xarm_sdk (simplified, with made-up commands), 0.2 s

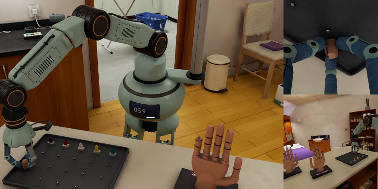R 575 -275 31, 0 0 -100, 99 16 0, 20, tips 0 -18 147, 16 9 147, -16 9 147. Base. Camera 1192 267 684, -85 -21 -48, -25 97 1
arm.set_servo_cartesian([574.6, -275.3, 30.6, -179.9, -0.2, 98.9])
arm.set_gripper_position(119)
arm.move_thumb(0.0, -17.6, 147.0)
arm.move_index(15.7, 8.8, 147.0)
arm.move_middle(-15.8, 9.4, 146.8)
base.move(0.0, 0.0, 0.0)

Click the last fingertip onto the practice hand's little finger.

arm.set_gripper_position(23)
arm.move_thumb(0.0, -16.6, 146.0)
arm.move_index(13.7, 7.8, 146.0)
arm.move_middle(-14.8, 8.4, 145.8)
base.move(0.0, -0.2, 0.0)
